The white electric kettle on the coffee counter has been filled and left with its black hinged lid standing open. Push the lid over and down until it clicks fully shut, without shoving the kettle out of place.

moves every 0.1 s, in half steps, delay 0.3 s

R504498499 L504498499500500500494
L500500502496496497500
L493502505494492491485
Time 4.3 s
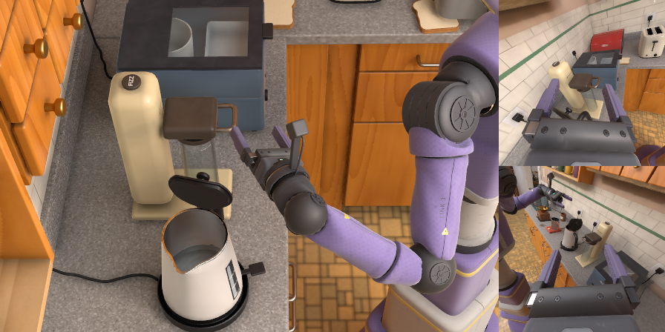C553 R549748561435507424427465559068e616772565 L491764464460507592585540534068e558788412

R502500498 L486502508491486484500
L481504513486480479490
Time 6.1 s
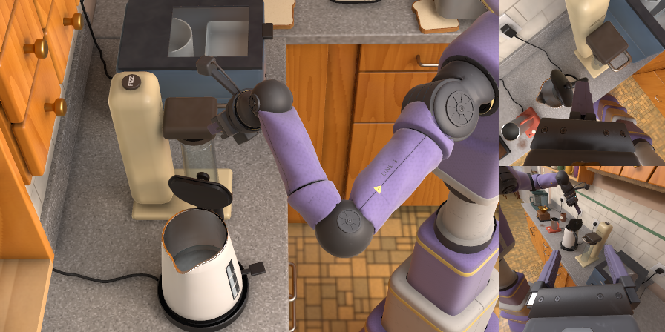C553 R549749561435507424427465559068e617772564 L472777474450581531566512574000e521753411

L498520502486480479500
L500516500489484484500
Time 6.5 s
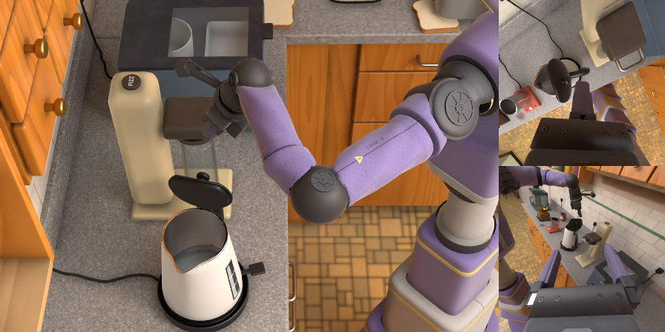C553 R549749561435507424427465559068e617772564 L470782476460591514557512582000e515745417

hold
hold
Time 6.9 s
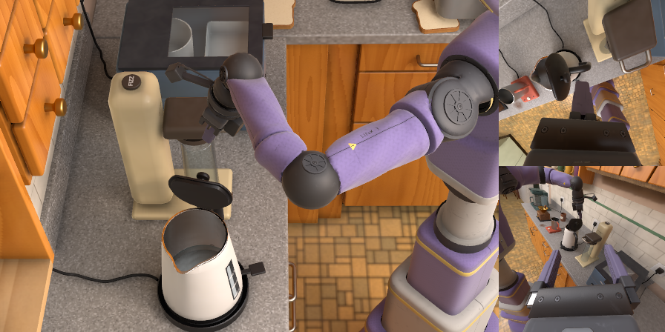C553 R549748561435507424427465559068e617773564 L470784476465593508552512585000e512742421

hold
L508496500
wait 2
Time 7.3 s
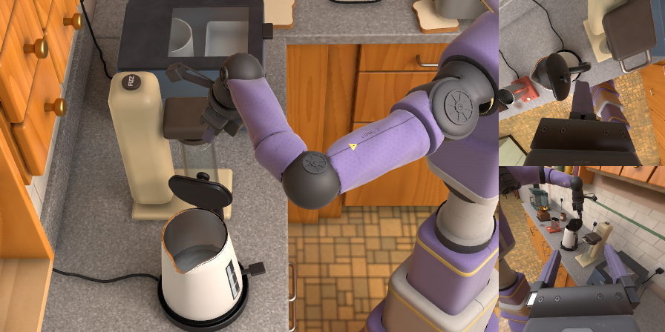C553 R549748561435507424427465559068e617772564 L470784476465593508552512585000e512742421

hold
L502522500
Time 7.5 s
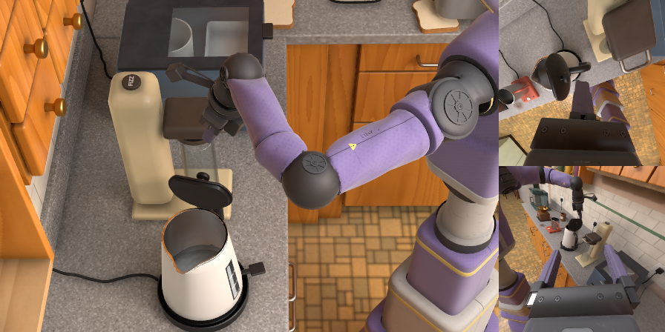C553 R549749561435507424427465559068e617772564 L470784476465593508552512585000e512742421

L500548498498500500500
L499560486
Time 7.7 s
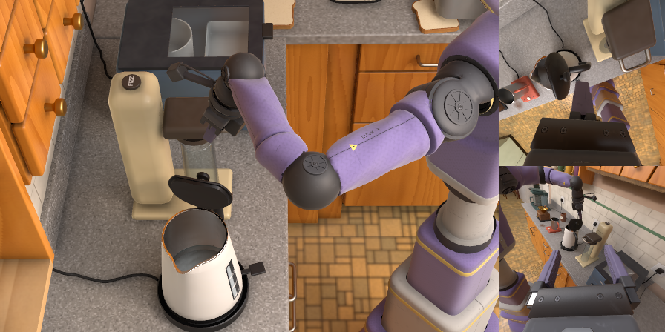C553 R549748561435507424427465559068e617773564 L470784476465593508552512585000e512742421

L497558473
L494540458502496500500
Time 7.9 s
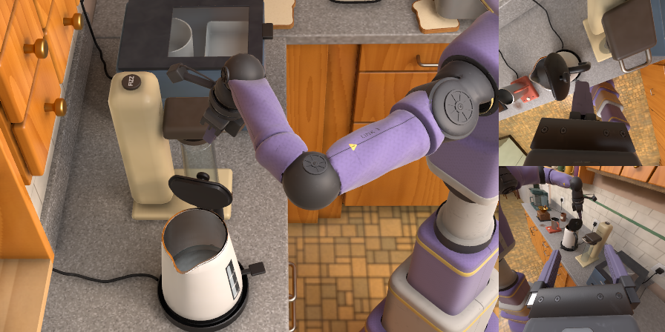C553 R549748561435507424427465559068e617772564 L470787476465593508552512585000e512743421

L490522443502492500500
L488510433500490502500e525530474
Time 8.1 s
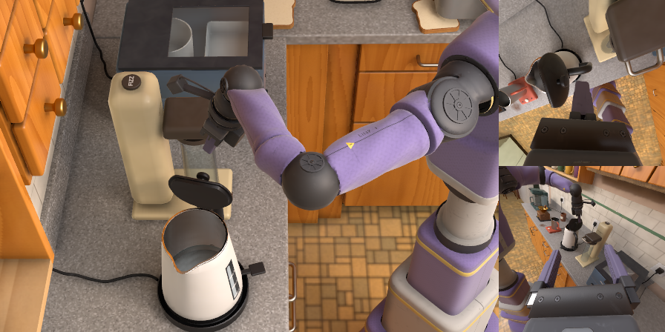C553 R549749561435507424427465559068e617772564 L470793475466594507552513584000e512743421

L487506428500490502500e527536475
L487514430500490500500e524532480
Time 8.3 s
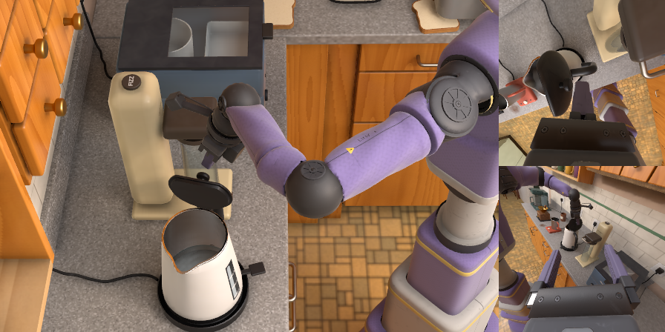C553 R549748561435507424427465559068e617773564 L468798469466594507550512586000e516748417

L488524435498490500500e519526487
L492530446498490500500
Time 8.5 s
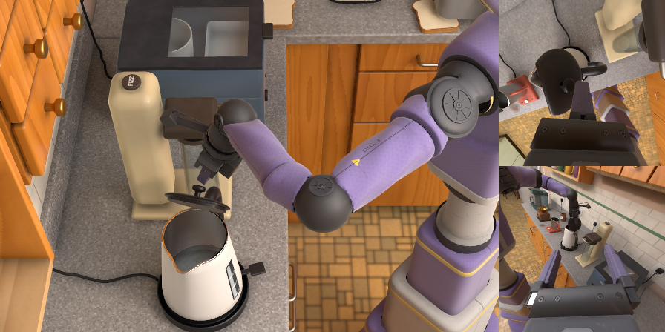C553 R549748561435507424427465559068e617773564 L466799463465593506548512587000e517750415

L493532460498490502500
L499528475498490502500
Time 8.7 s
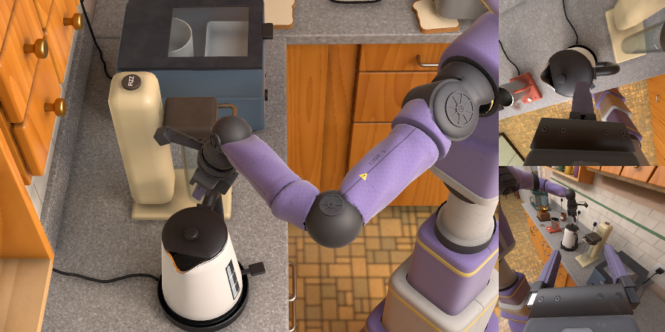C553 R549748561435507424427465559068e617773565 L464802453465593505544512589000e522756411

L501520486500490502500
L503514493
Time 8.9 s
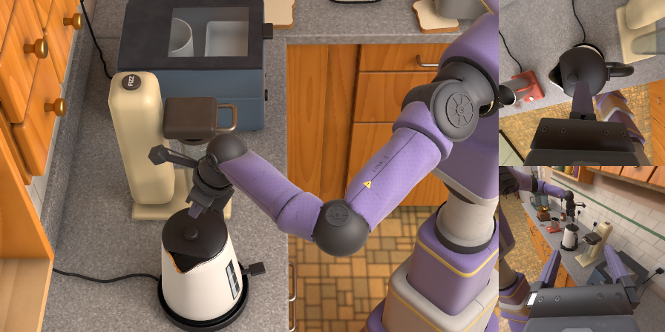C553 R549748561435507424427465559068e617773565 L463805449465594504541512590000e523757410

L505510497
hold
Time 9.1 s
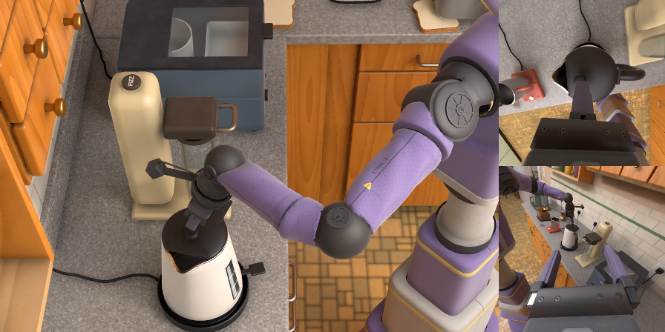C553 R549748561435507424427465559068e617773565 L462808446464593502538513592000e523758410

L504500501
hold
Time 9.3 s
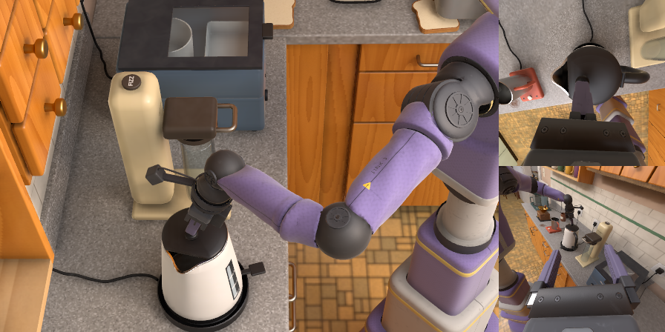C553 R549748561435507424427465559068e617773565 L462811445464593501535513593000e523758410

hold
L508462500500500500534
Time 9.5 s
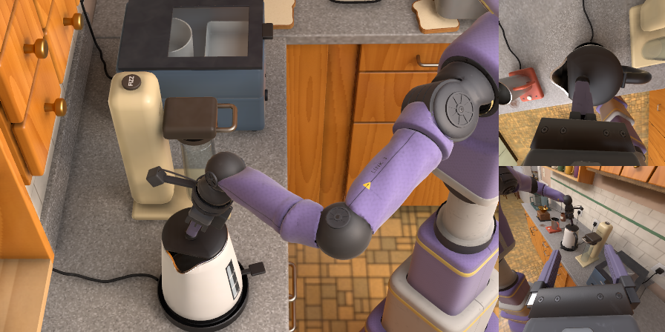C553 R549748561435507424427465559068e617773565 L462811445464593501535513593000e523758410

L514424501500500500540
L520412500500500500540
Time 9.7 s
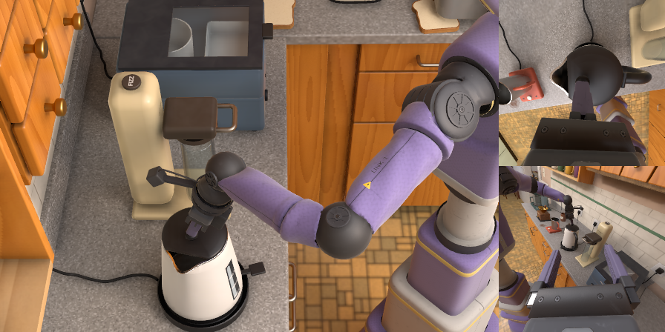C553 R549748561435507424427465559068e617773565 L462811445464593501535513593000e523758410

L526412501500500500540
L531412500500500500540
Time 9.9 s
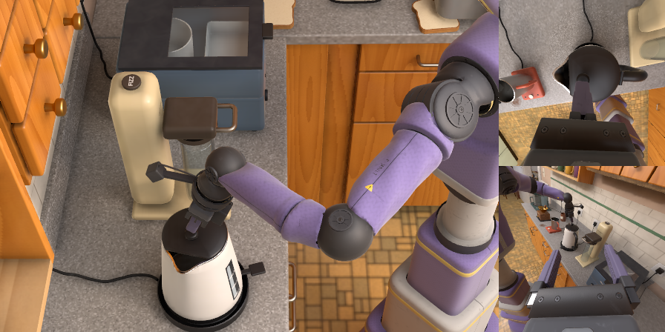C553 R548749561435507424427465559068e616773565 L462805445464593501535513593000e524758410

L531418500500500498540
L520452500
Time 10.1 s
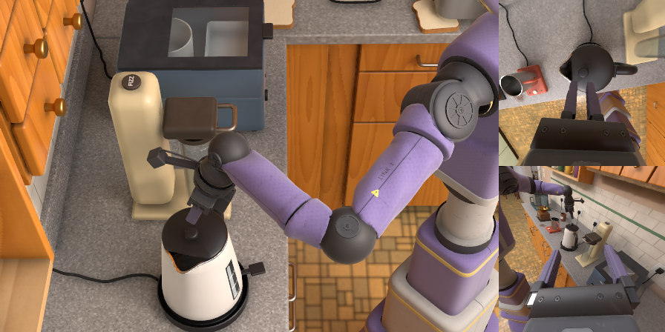C553 R549748561435507424427465559068e617773565 L464796445464593501535513593021e525759409

L508484500498500500500
hold
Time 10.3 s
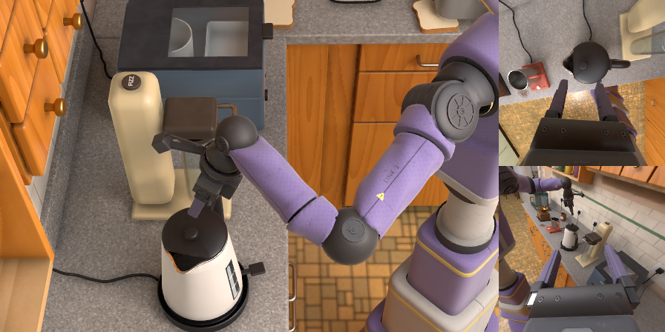C553 R549748561435507424427465559068e617773565 L468786445464593501535512593049e525759409

hold
hold
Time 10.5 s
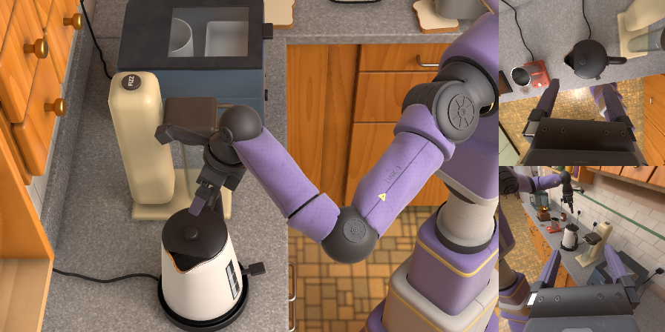C553 R549748561435507424427465559068e617773565 L469783445464593501535512593068e525759409

hold
hold
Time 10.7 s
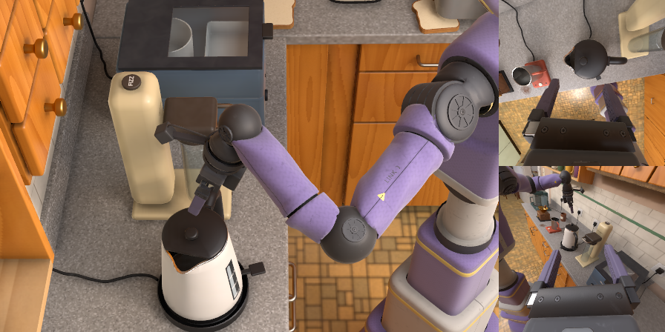C553 R548748561435507424427465559068e616773565 L469783445464593501535513593068e525759409

hold
hold
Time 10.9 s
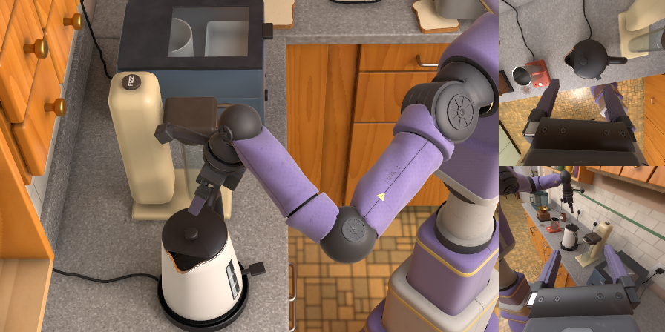C553 R549748561435507424427465559068e617773565 L469782445464593501535513593068e525759409

hold
hold
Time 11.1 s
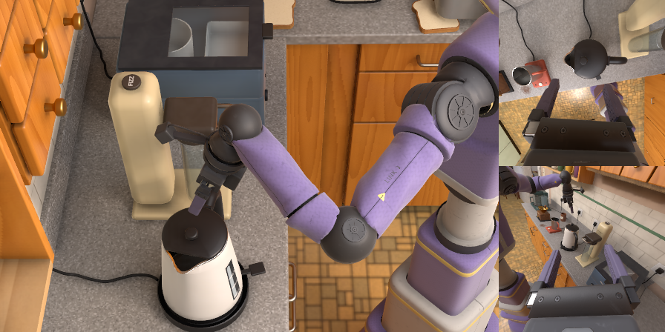C553 R549748561435507424427465559068e617773565 L469782445464593501535513593068e525759409

hold
hold
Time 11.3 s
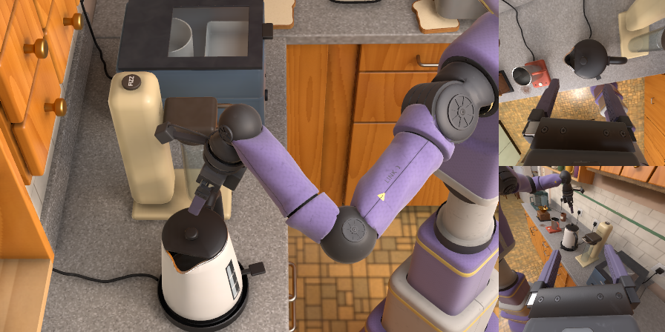C553 R549748561435507424427465559068e617773565 L469782445464593501535513593068e525759409

done
